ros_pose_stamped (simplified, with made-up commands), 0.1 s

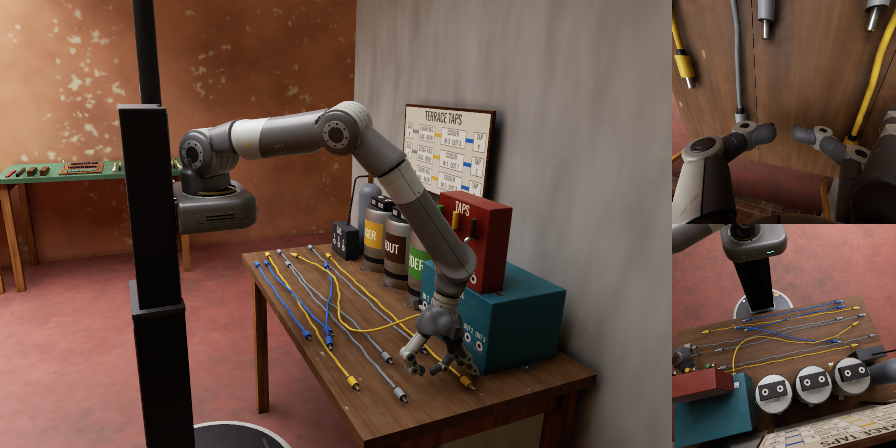R 468 -435 37, -20 1 -98, 98 -3 -20, 18, tips 0 -22 158, 30 124 157, 0 20 160, -30 124 158. Base. Camera -150 -1258 696, 40 87 -28, 91 -41 2
pose: {position: {x: 0.4683, y: -0.4346, z: 0.0374}, orientation: {x: -0.713, y: -0.694, z: 0.069, w: 0.072}}
gripper: {position: 0.0180}
thumb: {thumb_x: 0.0000, thumb_y: -0.0216, thumb_z: 0.1575}
index: {index_x: 0.0303, index_y: 0.1241, index_z: 0.1573}
middle: {middle_x: 0.0000, middle_y: 0.0197, middle_z: 0.1600}
ring: {ring_x: -0.0303, ring_y: 0.1238, ring_z: 0.1578}
base: {forward: 0.0000, left: 0.0000, turn_left: 0.000}

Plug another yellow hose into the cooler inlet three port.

pose: {position: {x: 0.4488, y: -0.4349, z: 0.0274}, orientation: {x: -0.712, y: -0.696, z: 0.069, w: 0.068}}
gripper: {position: 0.0179}
thumb: {thumb_x: 0.0000, thumb_y: -0.0215, thumb_z: 0.1576}
index: {index_x: 0.0303, index_y: 0.1244, index_z: 0.1571}
middle: {middle_x: 0.0000, middle_y: 0.0200, middle_z: 0.1598}
ring: {ring_x: -0.0303, ring_y: 0.1249, ring_z: 0.1567}
